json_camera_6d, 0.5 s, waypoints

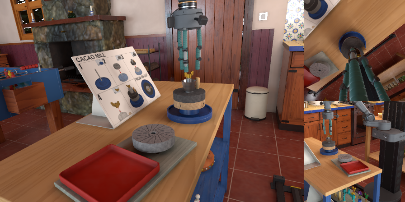R 139 -130 791, 7 95 31, 40 -31 86, 53. Camera 334, -7 -95 -32
{"arm": {"position": [0.139, -0.130, 0.791], "rotation": [-0.913, -0.062, 0.404, 0.402, -0.315, 0.860], "gripper": 0.053}}

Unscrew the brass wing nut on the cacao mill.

{"arm": {"position": [0.141, -0.104, 0.801], "rotation": [-0.916, -0.060, 0.396, 0.394, -0.316, 0.863], "gripper": 0.040}}
